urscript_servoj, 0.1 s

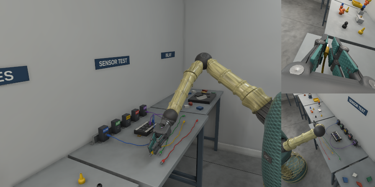R joints 137 43 27 124 83 -14 21, 701 -81 98, 42 80 -43, 89 -46 1, 13. Torso joints 532. Base. Camera 666 799 590, 9 -97 -23, -100 -9 -4
servoj([2.3983, 0.7482, 0.4629, 2.1640, 1.4460, -0.2419, 0.3615])
rq_move(226)
set_torso([0.532])
set_base([0.000, 0.000, 0.0000])

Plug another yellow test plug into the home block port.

servoj([2.5551, 0.6114, 0.3323, 2.1431, 1.2103, -0.2957, 0.7204])
rq_move(255)
set_base([0.000, 0.000, -0.0002])
